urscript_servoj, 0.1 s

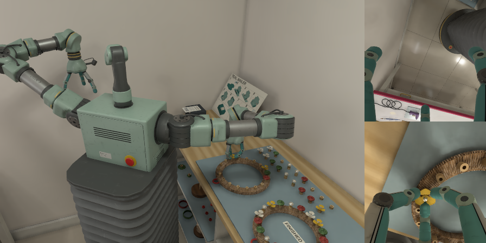R joints 92 68 -108 118 -124 90 -14, 398 -357 878, 0 0 -100, -79 -61 0, 19, tips 0 -18 146, 15 9 146, -16 8 146. L joints 16 123 9 122 -87 115 -97, 264 399 1198, 0 0 -100, 0 -100 0, 142, tips 0 82 147, 71 -41 147, -71 -41 147. Torso joints 370. Base. Camera -695 -488 1657, 83 30 -48, 34 -94 -1
servoj([1.5976, 1.1919, -1.8783, 2.0570, -2.1569, 1.5666, -0.2428]) # right
rq_move(220) # right
set_thumb([0.000, -0.018, 0.146]) # right
set_index([0.015, 0.009, 0.146]) # right
set_middle([-0.016, 0.008, 0.146]) # right
servoj([0.2854, 2.1476, 0.1515, 2.1209, -1.5187, 2.0053, -1.7000]) # left
rq_move(0) # left
set_thumb([0.000, 0.082, 0.147]) # left
set_index([0.071, -0.041, 0.147]) # left
set_middle([-0.071, -0.041, 0.147]) # left
set_torso([0.370])
set_base([0.000, 0.000, 0.0000])

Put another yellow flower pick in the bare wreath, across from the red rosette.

rq_move(215) # right
set_thumb([0.000, -0.020, 0.146]) # right
set_index([0.017, 0.010, 0.146]) # right
set_middle([-0.018, 0.009, 0.146]) # right
